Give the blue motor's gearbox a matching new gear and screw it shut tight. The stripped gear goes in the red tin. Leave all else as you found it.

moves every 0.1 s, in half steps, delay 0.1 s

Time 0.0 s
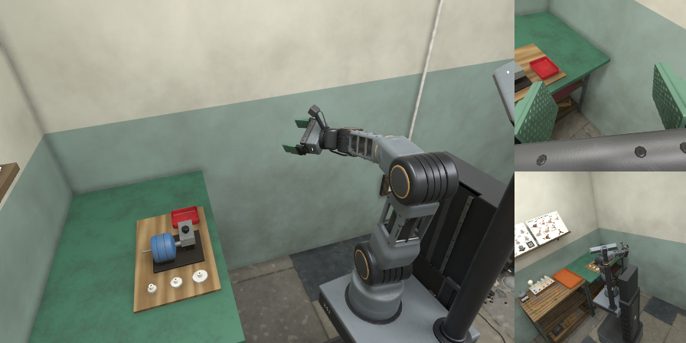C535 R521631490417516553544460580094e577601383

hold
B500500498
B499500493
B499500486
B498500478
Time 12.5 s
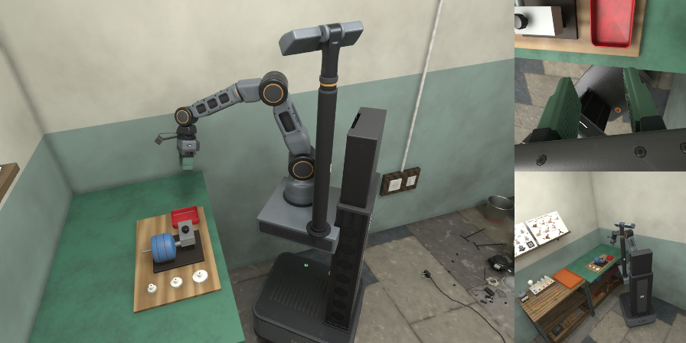C535 R420677510490596473453520586044e507605522

R490528400517484491500
R493528400515484492500
R494530398517484494500
R497530398517486497500
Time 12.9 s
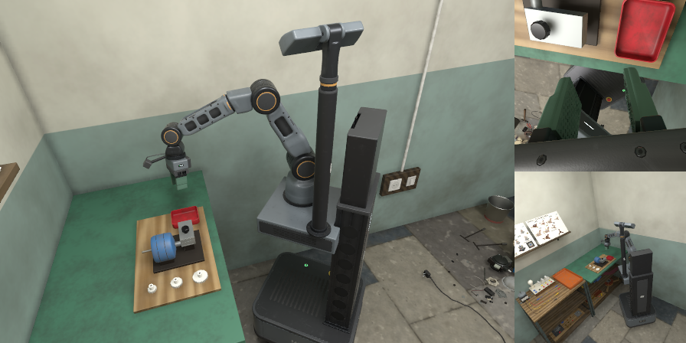C535 R419683491498599483445513582044e500607516

R504530399517486500500
R507530402517486500500
R509532412514488500500
R511534428510490501500
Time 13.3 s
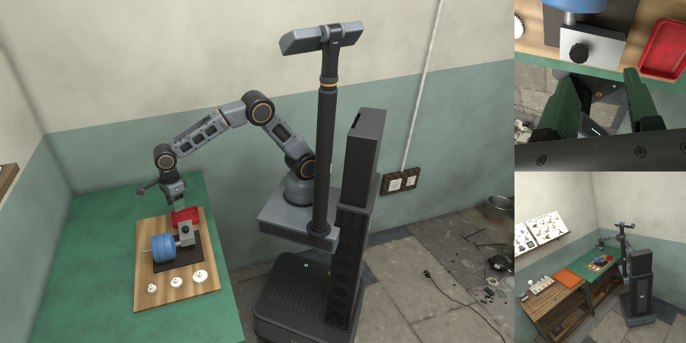C535 R419689470501600496437503577044e494613505

R507534460506494503500
R501534487
R500526500
R500514500
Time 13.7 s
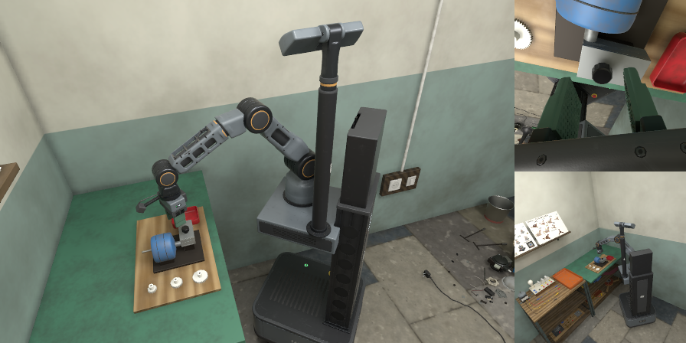C535 R420697462500600500434500575044e491616499

hold
hold
hold
R512508508500504500495
R519516515500508500500
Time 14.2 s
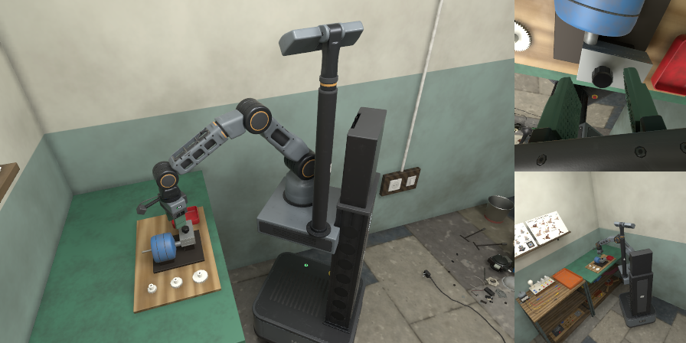C535 R421698462500600500434500575044e491616499

R520528516500508500500
R517540514500506500500
R510546510
R504544504
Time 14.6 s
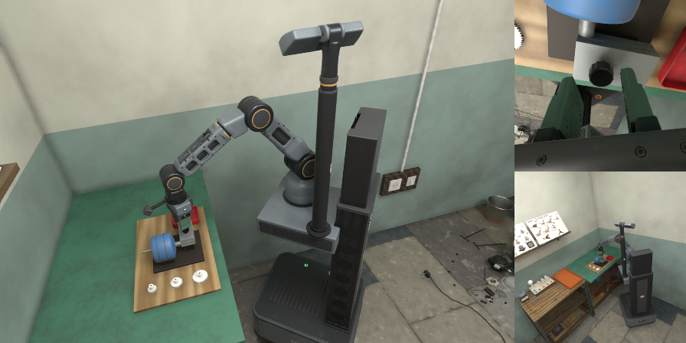C535 R425705465500600500438500579039e492616500

R501536501
R500524500
R500514500
R500508500
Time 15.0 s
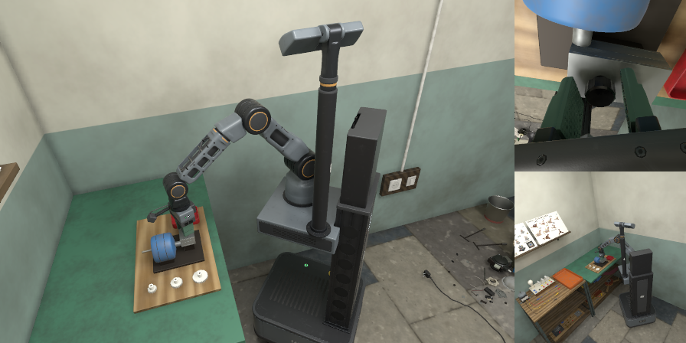C535 R425711466500600500438500579039e490618499

R500504500
hold
hold
R500500500500500500461
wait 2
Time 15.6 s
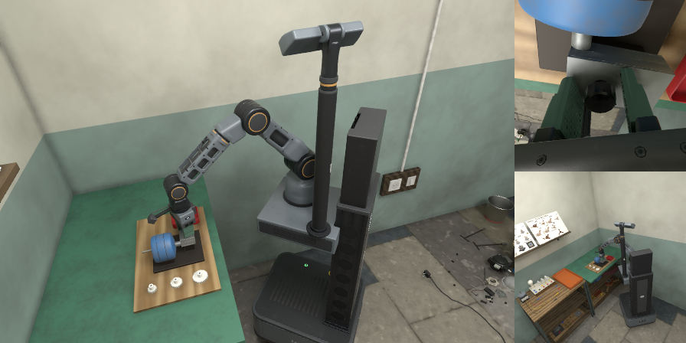C535 R425712466500600500438500579039e490618499

hold
hold
hold
R500500500500496500500
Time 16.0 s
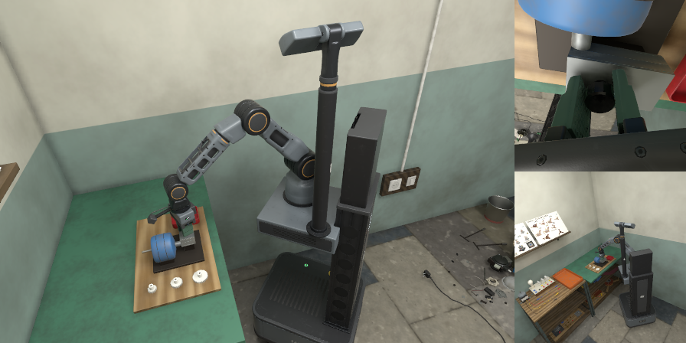C535 R425712466500600500438500579025e490618499

R500500500500474500500
R500500500500444500500
R500500500500416500500
R500498500500398500500
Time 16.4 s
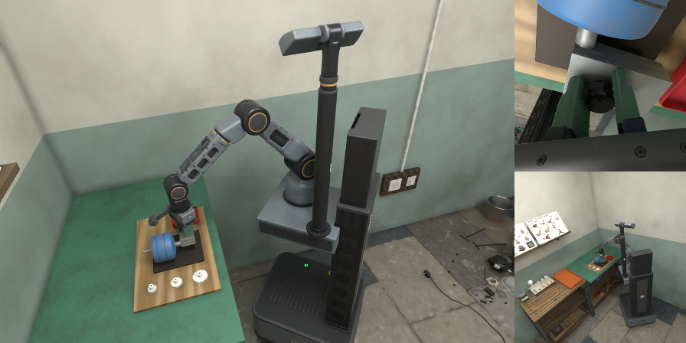C535 R425712466500600500424500565025e490618499

R500498500500390500500
R500498500501386501500
R500498500501386501500
R500498500501386501500
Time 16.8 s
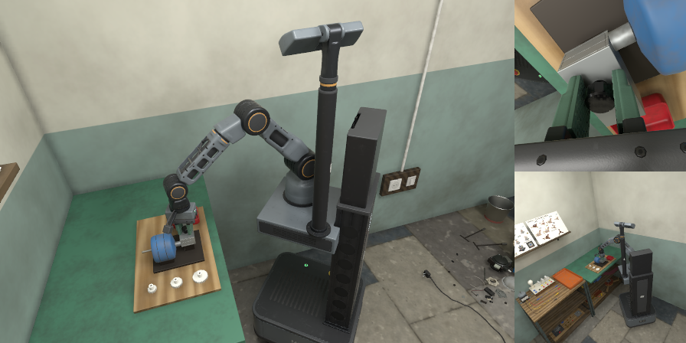C535 R425712466500600500402500482025e490618499

R500498500501386501500
R500498500501386501500
R500498500501386501500
R500498500501388501500
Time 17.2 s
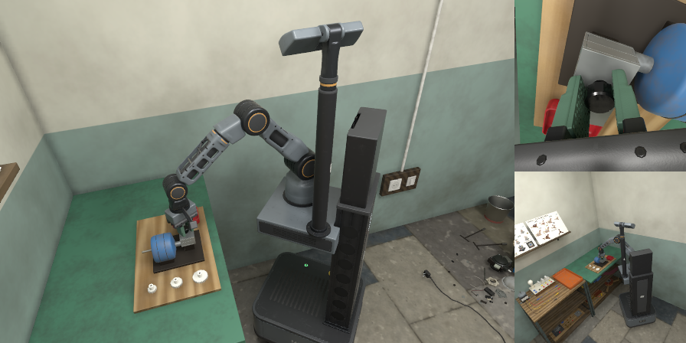C535 R425712466500600500439500421025e489618499

R500496500499388501500
R501496501500388500500
R501496501500386500500
R500496503499386501500
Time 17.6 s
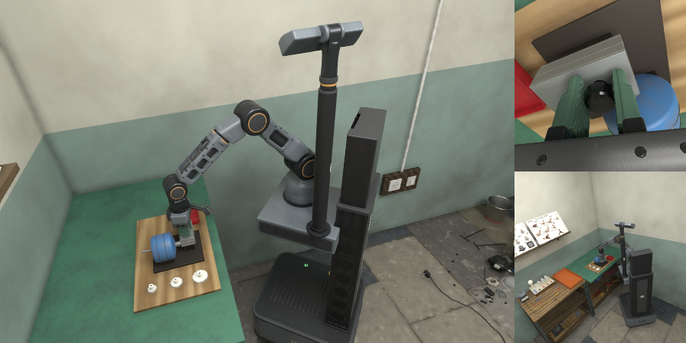C535 R425712466500600500527500404025e490618498

R500496503499388501500
R500496503500388500500
R500496503501388501500
R500496503501386501500
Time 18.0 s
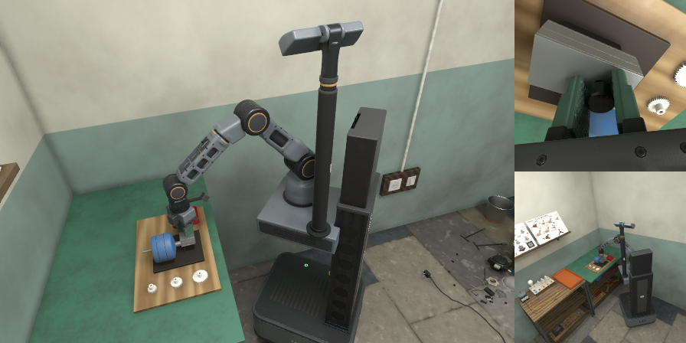C535 R425712466500600500584500446025e490618499

R500496503501386501500
R500496503500386503500
R500494503500388503500
R499494501500388503500
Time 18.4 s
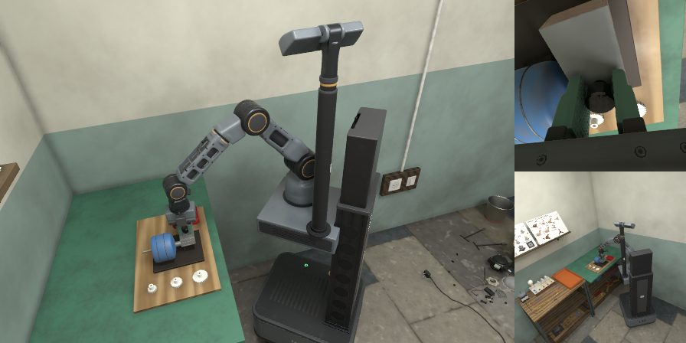C535 R425712466501600500593499536025e490618499

R499494501499386501500
R499494501499386501500
R499494501500388503500
R499494501499390501500
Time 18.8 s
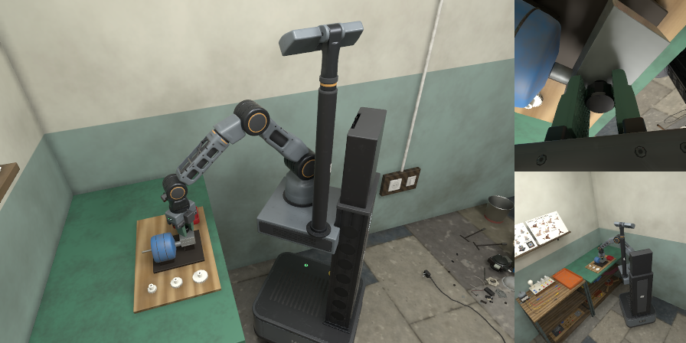C535 R425712466501600500536499593025e490618498

R499494501499406501500
R500494500499426501500
R500494500499458501500
hold
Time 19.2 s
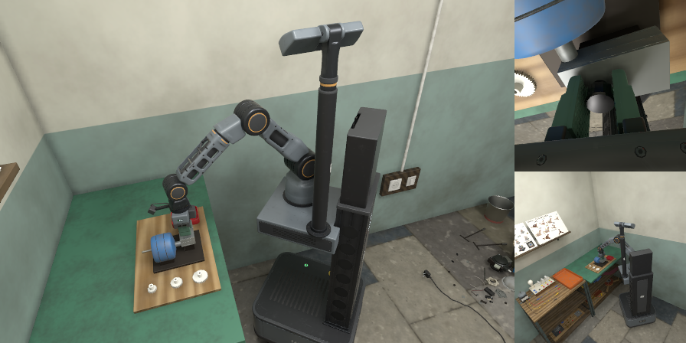C535 R425712466500600501479500598025e490618498

hold
hold
R500494500499500501511
hold
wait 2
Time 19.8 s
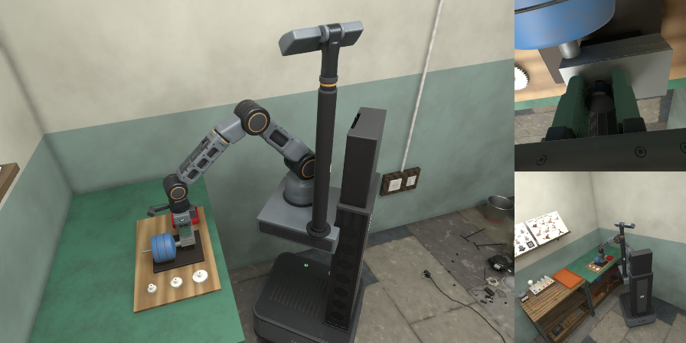C535 R425712466500600500473500596026e490618499

hold
hold
R500502500500514500500
R501502501500542500500
